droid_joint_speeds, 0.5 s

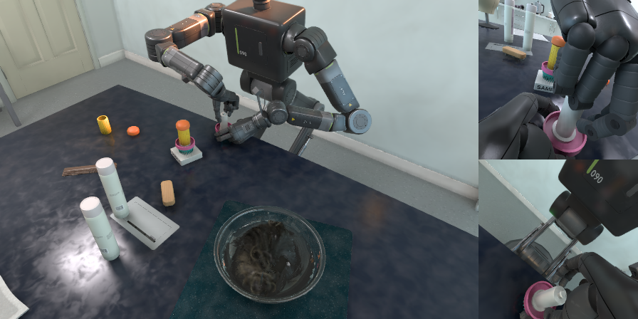R joints 97 0 -92 82 123 -98 -106, 345 63 94, 0 0 -100, -99 -17 0, 39, tips 15 20 125, 23 73 126, 6 74 126, -10 40 66, -22 39 59. L joints -1 43 -26 138 30 -42 67, 346 65 20, 2 -79 -61, -100 0 -3, 50, tips 15 -12 125, 24 -79 125, 6 -76 125, -10 -43 56, -22 -42 51. Torso joints 186. Base. Camera 1103 758 765, -59 -48 -65, -64 77 1

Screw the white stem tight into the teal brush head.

[0.02, 0.10, -0.02, 0.07, 0.06, 0.19, 0.25, 0.92, 0.001, 0.023, 0.000, 0.000, -0.020, 0.000, 0.000, -0.020, 0.000, 0.000, 0.000, 0.000, 0.000, 0.000, 0.000, 0.00, 0.00, 0.00, 0.01, 0.00, 0.00, 0.00, 0.63, 0.000, 0.000, 0.000, 0.000, 0.000, 0.000, 0.003, 0.002, -0.001, 0.000, 0.000, 0.000, 0.000, 0.000, 0.000, -0.001, 0.000, 0.000, 0.000]
